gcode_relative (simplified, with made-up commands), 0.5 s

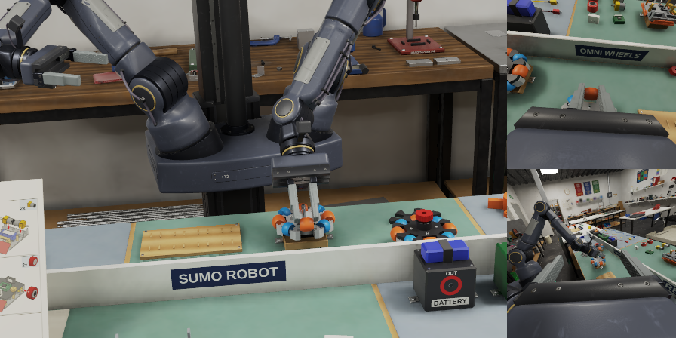R 306 -362 340, 50 86 -7, 86 -51 -10, 110. L 570 1 77, 76 -13 -64, -17 -99 0, 25. Base. Camera 1892 -384 717, -91 20 -37, 23 97 -5

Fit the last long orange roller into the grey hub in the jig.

T2 G91 G1 X-0.5 Y0.5 Z-4.8 A0.0 B0.0 C0.0 S20.6
